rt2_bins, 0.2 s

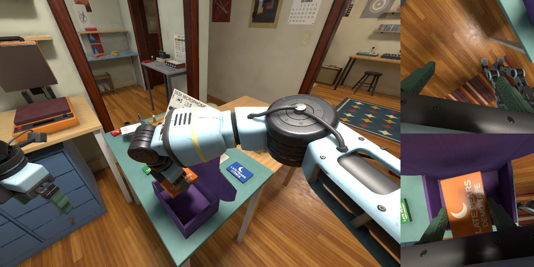R 510 31 955, 21 -28 -94, -78 -63 1, 68. L 409 336 1037, 2 -1 -100, -30 -96 0, 110. Base. Head -6 36. Camera 171 -9 1388, 80 -8 -59, -10 -100 0

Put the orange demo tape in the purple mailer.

0 132 128 108 127 125 116 120 128 128 128 128 128 128 0 128 128 128 128 128
